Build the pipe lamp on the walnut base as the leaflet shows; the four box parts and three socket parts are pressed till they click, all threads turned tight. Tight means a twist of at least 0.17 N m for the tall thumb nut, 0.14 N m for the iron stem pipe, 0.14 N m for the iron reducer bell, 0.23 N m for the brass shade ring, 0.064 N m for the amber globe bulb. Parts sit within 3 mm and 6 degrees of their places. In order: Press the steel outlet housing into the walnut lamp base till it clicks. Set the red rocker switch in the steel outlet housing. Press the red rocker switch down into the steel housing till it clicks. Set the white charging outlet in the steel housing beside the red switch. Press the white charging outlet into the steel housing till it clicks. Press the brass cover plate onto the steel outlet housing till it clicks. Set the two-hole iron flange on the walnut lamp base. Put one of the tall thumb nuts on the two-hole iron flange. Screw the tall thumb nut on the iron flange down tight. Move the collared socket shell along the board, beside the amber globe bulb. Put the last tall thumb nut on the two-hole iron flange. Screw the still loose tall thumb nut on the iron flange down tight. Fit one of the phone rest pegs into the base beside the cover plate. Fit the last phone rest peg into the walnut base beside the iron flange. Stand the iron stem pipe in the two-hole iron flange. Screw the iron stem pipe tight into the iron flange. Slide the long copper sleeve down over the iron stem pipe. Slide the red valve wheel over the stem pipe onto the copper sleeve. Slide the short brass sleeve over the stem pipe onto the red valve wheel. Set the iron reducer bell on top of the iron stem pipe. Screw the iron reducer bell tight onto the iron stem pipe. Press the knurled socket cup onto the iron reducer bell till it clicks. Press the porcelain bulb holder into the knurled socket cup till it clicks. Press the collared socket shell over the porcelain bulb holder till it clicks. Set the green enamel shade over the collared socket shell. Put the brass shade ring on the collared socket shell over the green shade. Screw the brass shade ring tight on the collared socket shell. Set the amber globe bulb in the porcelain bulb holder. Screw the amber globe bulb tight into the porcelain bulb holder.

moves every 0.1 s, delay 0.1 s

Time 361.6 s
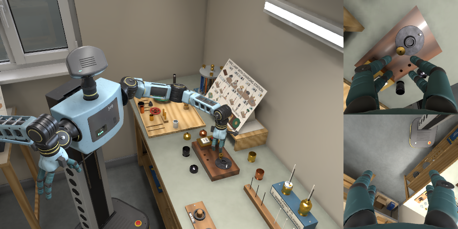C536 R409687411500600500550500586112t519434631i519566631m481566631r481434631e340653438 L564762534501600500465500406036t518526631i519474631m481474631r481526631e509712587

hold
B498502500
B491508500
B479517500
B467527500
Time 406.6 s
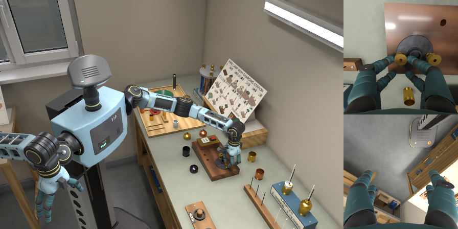C536 R416687390500600500551500586112t519434631i519566631m481566631r481434631e347652418 L579774518500600500470500595023t519519632i519480632m481482631r481518631e516717561

L498500490500563500500t500493498i500512496m500509497r500492498
L496499489500569500500t500487495i500520492m500516493r500485494
L494499490500571499500t500484493i500524489m500521490r500480490
L492499491500572500500m500515492r500485492
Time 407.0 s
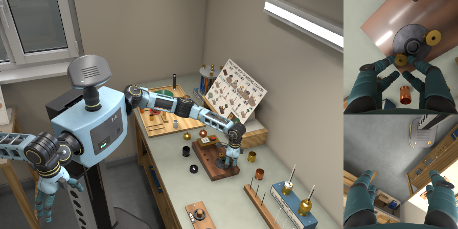C536 R416687390500600500551500586112t519434631i519566631m481566631r481434631e347652418 L579775514500600500549500587019t519518631i519483631m481495627r481507627e517716559

L490499493500572500500t500484494i500524489m500510495r500489495
L489499495500572500500
L488499497500572500500
L487499499500572500500
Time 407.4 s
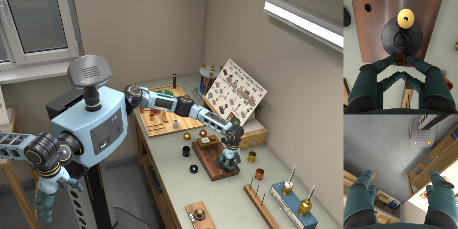C536 R416687390500600500551500586112t519434631i519566631m481566631r481434631e347652418 L575775511500600500597500523018t519517630i519483631m481495627r481506627e517715561

L487499502500572500500
L488499504500573500500
L489499507500573501500
L490499508500572501500
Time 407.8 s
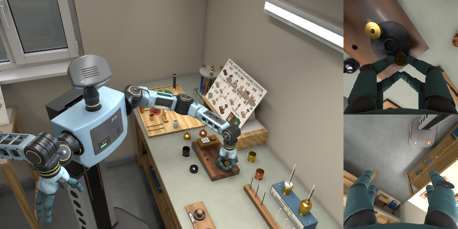C536 R416687390500600500551500586112t519434631i519566631m481566631r481434631e347652418 L572775512500600500583500444018t519517630i519483631m481495627r481506627e516714565

L492499510500572500500
L494499511500572500500
L497499512500572500500
L499499513500572500500
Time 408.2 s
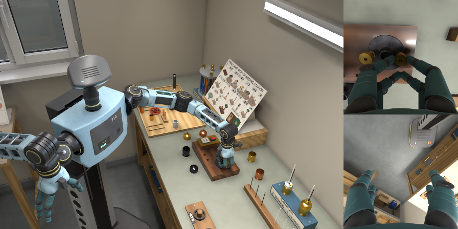C536 R416687390500600500551500586112t519434631i519566631m481566631r481434631e347652418 L570775515500600500515500401018t519517630i519483631m481495627r481506627e515713569

L501499512500572500500
L504499512500572500500
L506499511500572500500
L508499509500573500500
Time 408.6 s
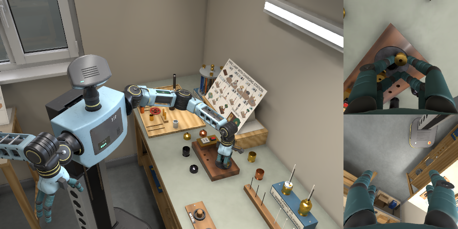C536 R416687390500600500551500586112t519434631i519566631m481566631r481434631e347652418 L570775519500600500446500416018t519517631i519483631m481495627r481506627e515712571

L509499507500573500500
L511499505500572500500
L511499502500570500500
L509499501500560500500
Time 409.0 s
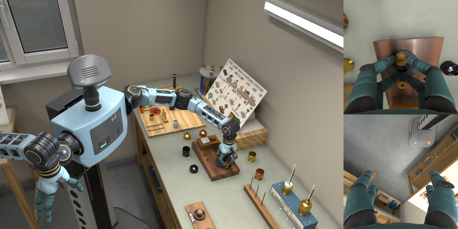C536 R416687390500600500551500586112t519434631i519566631m481566631r481434631e347652418 L574775521500600500400500493018t519517631i519483631m481495627r481506627e516711570

L507499499500547500500
L504499499500529499500
hold
L500499500500505500500
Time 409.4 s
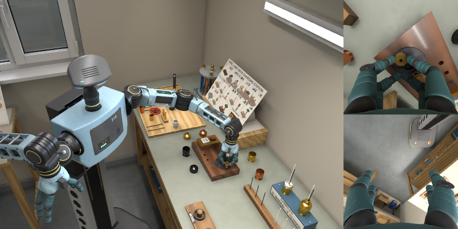C536 R416687390500600500551500586112t519434631i519566631m481566631r481434631e347652418 L576775520500600500406500534018t519517631i519483631m481495627r481506627e516711568

L500499501500501500500
Lt500489496i500518493m500504498r500496498
Lt500493498i500512496m500499501r500501501
L499499501500498500500t500496499i500506498r500501500
L498499501500495500500t500499500i500501500m500501500r500499500
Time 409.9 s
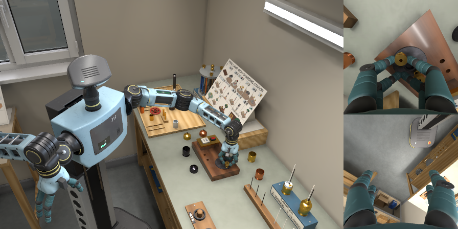C536 R416687390500600500551500586112t519434631i519566631m481566631r481434631e347652418 L576775520500600500407500536019t519518631i519483631m481494627r481507628e516710568

L497499501500485500500t500501500i500498500m500499500r500501500
L495499501500472500500t500503500i500496500m500497500r500503500
L492499501500456500500t500504500i500496500m500496500r500504500
L489500500500443500500i500497500
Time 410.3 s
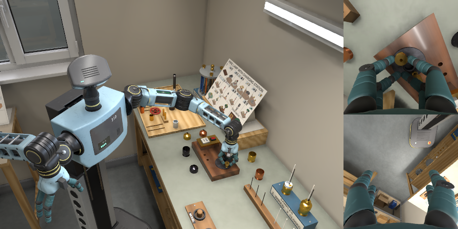C536 R416687390500600500551500586112t519434631i519566631m481566631r481434631e347652418 L575775521500600500401500516025t519521631i519480631m481492628r481509628e516711569

L488500498500434500500t500501499m500495500r500505500
L488499497499429500500t500499500m500492502r500507502
L489499495500427500500t500499500m500491503r500508503
L491499493500427500500m500492502r500507502
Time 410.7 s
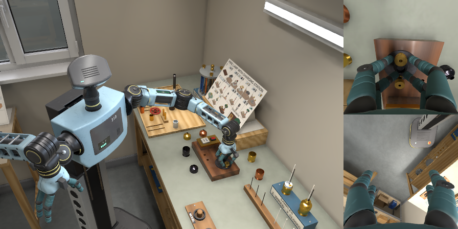C536 R416687390500600500551500586112t519434631i519566631m481566631r481434631e347652418 L572775520500600500416500445028t519522631i519478631m481486629r481515629e515712571

L493499490500427500500m500494501r500505501
L495500489500427500500m500496501
L497499489500427499500r500502501
L499499489500427499500
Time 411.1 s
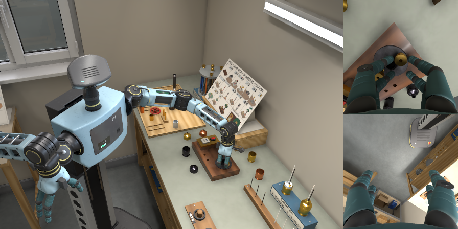C536 R416687390500600500551500586112t519434631i519566631m481566631r481434631e347652418 L570775517500600500484500401028t519522631i519477631m481479631r481521630e515713570

L502499489500427500500
L504499490499427500500
L507499492500426500500
L508500493500427500500
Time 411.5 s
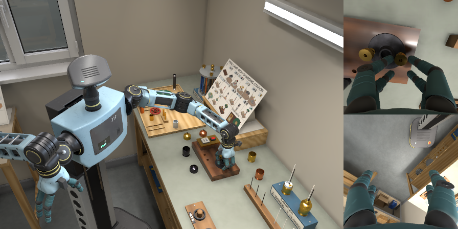C536 R416687390500600500551500586112t519434631i519566631m481566631r481434631e347652418 L571775513500600500554500416028t519522631i519477631m481478631r481522631e516714567

L509499495500427500500
L510499498500427500500
L510499500500427499500
L511499502500427499500
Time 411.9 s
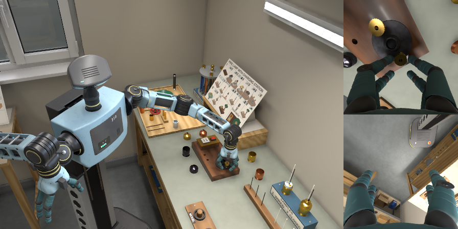C536 R416687390500600500551500586112t519434631i519566631m481566631r481434631e347652418 L574775511500600500599500484028t519522631i519477631m481478631r481522631e516715562

L510500504500427500500
L509499507500427500500
L507500509500427500500
L505499510500427500500
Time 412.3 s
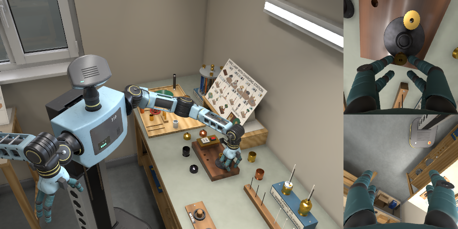C536 R416687390500600500551500586112t519434631i519566631m481566631r481434631e347652418 L578774513500600500571500571028t519522631i519477631m481478631r481522631e517716559

L503500511500427500500
L501499512500427500500
L499499512500433500500
L498499510500445500500
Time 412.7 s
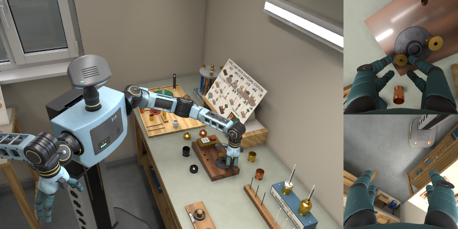C536 R416687390500600500551500586112t519434631i519566631m481566631r481434631e347652418 L579774516500600500495500600028t519522631i519477631m481478631r481522631e516717560

L497500507500462500500
L498500504500479500500
hold
hold
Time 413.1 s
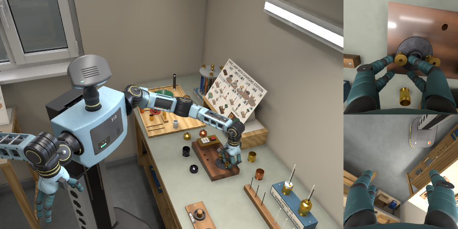C536 R416687390500600500551500586112t519434631i519566631m481566631r481434631e347652418 L579775518500600500454500589028t519522631i519477631m481478631r481522631e515718562

L499499500
hold
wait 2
L500499500500506499500t500495500i500506500m500505500r500494500
L500499499500513499500
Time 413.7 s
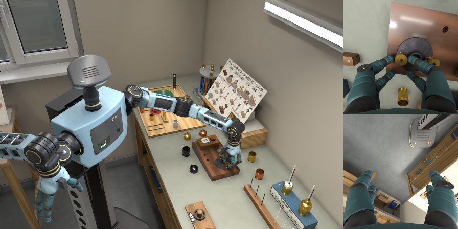C536 R416687390500600500551500586112t519434631i519566631m481566631r481434631e347652418 L579774518500600500454500589027t519521631i519478631m481479631r481521631e516717562

L501499497500527500500t500495500i500506500m500505500r500494500
L501499494500540500500t500499500i500502500r500498500
L500500491500554500500t500494498i500511496m500508497r500492497
L499500490500563500500t500488495i500519492m500515493r500484493
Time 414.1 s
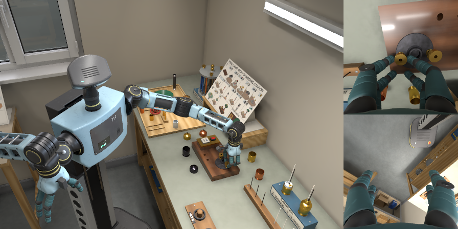C536 R416687390500600500551500586112t519434631i519566631m481566631r481434631e347652418 L579774517500600500484500599023t519519632i519481632m481483631r481516631e516717561

L497500490500569500500t500484493i500524488m500520490r500479489
L495499490500571500500i500523490m500515493r500484492
L492499491500572500500t499484494i500524489
L490499493500572500500
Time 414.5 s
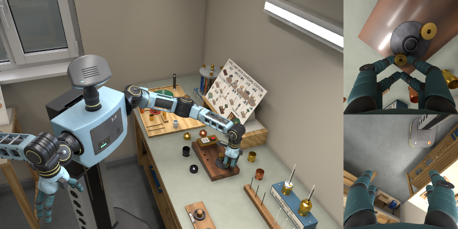C536 R416687390500600500551500586112t519434631i519566631m481566631r481434631e347652418 L578775513500600500566500575019t519518630i519482631m481494626r481505627e517716559

L489499495500572500500
L488499496500572500500
L488499499500573500500
L487499501500573500500
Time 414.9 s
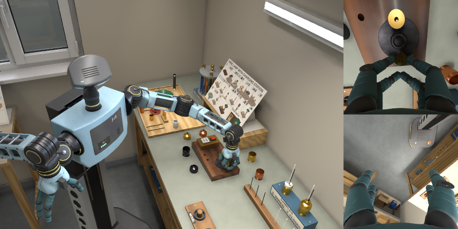C536 R416687390500600500551500586112t519434631i519566631m481566631r481434631e347652418 L575775511500600500599500513019t518517631i519482631m481494627r481505627e517715561

L488499504500572500500
L489499506500572500500
L490499508500572500500
L492499510500572500500
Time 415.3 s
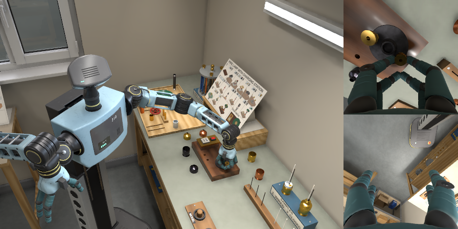C536 R416687390500600500551500586112t519434631i519566631m481566631r481434631e347652418 L571775512500600500577500436019t518517631i519482631m481494627r481505627e516714565

L494499511500572500500
L496499512500572500500
L499499512500573500500
L501499512500573500500
